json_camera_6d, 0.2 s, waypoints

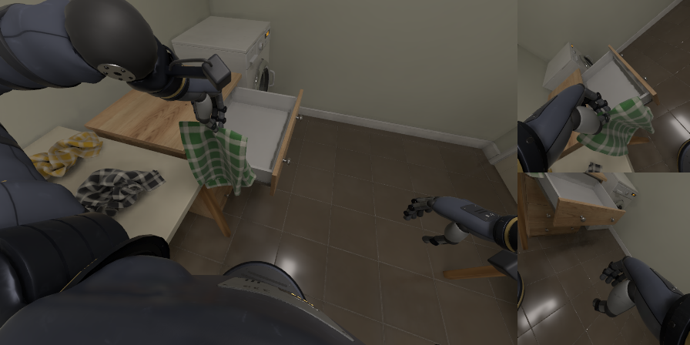R 390 132 419, 0 57 82, -22 -80 56, 40, tips 14 19 124, 21 74 125, 4 75 125, -12 75 122, -28 77 109. L -101 -102 393, 0 58 82, -31 78 -55, 0, tips 17 -46 121, 23 -61 126, 4 -60 125, -13 -55 122, -28 -56 110. Base. Head 18 55. Camera 1302, 0 -57 -82
{"right": {"position": [0.390, 0.132, 0.419], "rotation": [-0.976, 0.181, -0.124, -0.219, -0.799, 0.560], "gripper": 0.040, "thumb": [0.014, 0.019, 0.124], "index": [0.021, 0.074, 0.125], "middle": [0.004, 0.075, 0.125], "ring": [-0.012, 0.075, 0.122], "little": [-0.028, 0.077, 0.109]}, "left": {"position": [-0.101, -0.102, 0.393], "rotation": [0.951, 0.255, -0.177, -0.310, 0.777, -0.547], "gripper": 0.000, "thumb": [0.017, -0.046, 0.121], "index": [0.023, -0.061, 0.126], "middle": [0.004, -0.060, 0.125], "ring": [-0.013, -0.055, 0.122], "little": [-0.028, -0.056, 0.110]}, "base": [0.000, 0.000, 0.000], "head": [0.314, 0.960]}

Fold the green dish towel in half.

{"right": {"position": [0.389, 0.133, 0.419], "rotation": [-0.973, 0.192, -0.131, -0.233, -0.796, 0.559], "gripper": 0.040, "thumb": [0.015, 0.019, 0.124], "index": [0.021, 0.074, 0.125], "middle": [0.004, 0.075, 0.125], "ring": [-0.012, 0.074, 0.122], "little": [-0.028, 0.077, 0.109]}, "left": {"position": [-0.102, -0.102, 0.393], "rotation": [0.951, 0.255, -0.177, -0.310, 0.778, -0.547], "gripper": 0.000, "thumb": [0.020, -0.075, 0.104], "index": [0.020, -0.039, 0.116], "middle": [0.004, -0.050, 0.121], "ring": [-0.012, -0.055, 0.122], "little": [-0.028, -0.056, 0.110]}, "base": [0.000, 0.000, -0.001], "head": [0.313, 0.960]}
